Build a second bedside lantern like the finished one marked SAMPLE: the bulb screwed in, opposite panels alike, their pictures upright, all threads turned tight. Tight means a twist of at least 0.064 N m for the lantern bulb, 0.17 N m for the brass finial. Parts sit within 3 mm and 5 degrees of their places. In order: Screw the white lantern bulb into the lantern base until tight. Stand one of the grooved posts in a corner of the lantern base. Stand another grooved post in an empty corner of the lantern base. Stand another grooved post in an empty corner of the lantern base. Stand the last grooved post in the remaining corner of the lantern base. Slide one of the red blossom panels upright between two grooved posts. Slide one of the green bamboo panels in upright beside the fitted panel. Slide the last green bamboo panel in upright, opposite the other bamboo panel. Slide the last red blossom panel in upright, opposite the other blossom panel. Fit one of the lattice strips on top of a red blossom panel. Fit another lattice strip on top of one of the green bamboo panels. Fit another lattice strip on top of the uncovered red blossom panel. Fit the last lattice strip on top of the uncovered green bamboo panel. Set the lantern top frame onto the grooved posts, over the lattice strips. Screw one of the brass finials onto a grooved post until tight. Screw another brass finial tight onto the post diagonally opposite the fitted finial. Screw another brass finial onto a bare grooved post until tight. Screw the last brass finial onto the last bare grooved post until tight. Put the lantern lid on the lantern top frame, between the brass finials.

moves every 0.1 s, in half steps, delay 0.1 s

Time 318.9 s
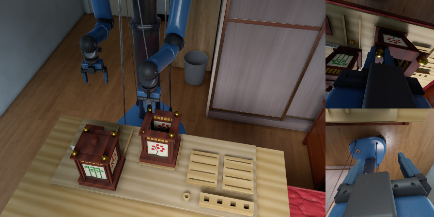C546 R416742527500600500400500503094e422701605 L487737473500600500598500481024e515695546

L502506500500500500507
hold
L500504500
L500500500500494500500
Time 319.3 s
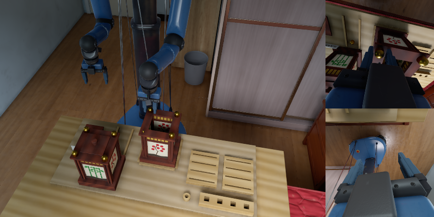C546 R416742527500600500400500503094e422701605 L487738473500600500598500481034e515695546

L500498502500472500500
L500498502500446500500
L500498500500418500500
L500498500500396500500
